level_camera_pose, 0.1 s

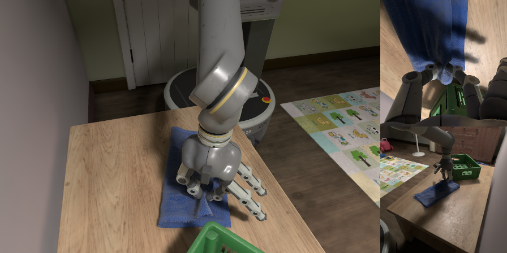R 47 471 298, -3 100 -2, 97 2 -24, 3, tips 0 -15 177, 30 125 157, 0 12 180, -30 125 157. Camera 534, 2 67 74, 100 -3 0
R512618325497600498597502476003t500500500i500500500m500500500r500500500

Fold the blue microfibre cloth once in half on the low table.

R512615325498600499597502476000t500510495i500494505m500483492r500494505
